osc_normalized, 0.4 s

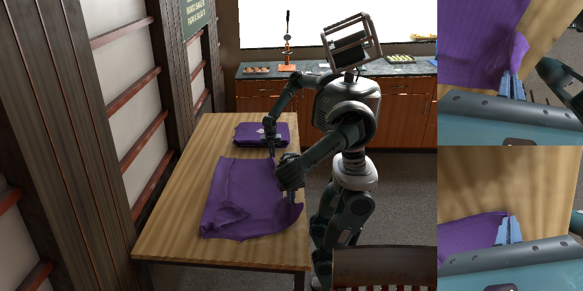R 342 -304 841, -8 -1 -100, -100 -1 8, 4. L 249 162 875, -4 1 -100, -95 -32 3, 4. Base. Camera 296 1410 1811, 18 -87 -46, -98 -16 -7

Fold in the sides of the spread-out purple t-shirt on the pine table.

[0.064, 0.002, 0.087, -0.011, 0.080, 0.000, 1.00, 0.154, -0.001, 0.177, -0.012, 0.023, -0.149, 1.00, 0.000, 0.000, 0.000]
